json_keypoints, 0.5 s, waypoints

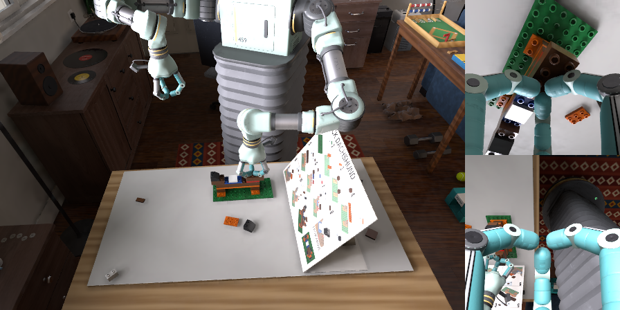R 417 -182 341, 0 0 -100, -100 1 0, 10, tips 0 -13 133, 11 7 133, -11 6 133. L 431 139 96, 1 0 -100, 1 100 0, 7, tips 0 11 130, 10 -6 130, -10 -5 130. Base. Camera 1121 458 906, -63 -36 -68, -45 89 -5
{"right": {"points": [417.6, -182.0, 461.3, 432.1, -182.1, 341.3, 402.3, -181.8, 341.4], "thumb": [0.0, -12.8, 132.6], "index": [11.3, 6.9, 132.6], "middle": [-11.0, 6.3, 132.6]}, "left": {"points": [429.8, 139.3, 215.8, 430.7, 152.0, 95.7, 430.6, 125.5, 95.8], "thumb": [0.0, 11.5, 130.2], "index": [10.1, -5.7, 129.9], "middle": [-9.5, -5.1, 130.1]}, "base": [0.0, 0.0, 0.000]}

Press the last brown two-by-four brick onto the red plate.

{"right": {"points": [419.7, -181.6, 460.5, 434.1, -181.9, 340.5, 404.1, -181.6, 340.6], "thumb": [0.0, -13.0, 133.1], "index": [11.3, 6.6, 132.8], "middle": [-11.7, 6.6, 132.9]}, "left": {"points": [430.0, 140.0, 215.3, 429.9, 149.9, 95.3, 429.8, 129.8, 95.3], "thumb": [0.0, 9.6, 130.2], "index": [5.2, -3.4, 128.5], "middle": [-5.4, -2.9, 128.9]}}
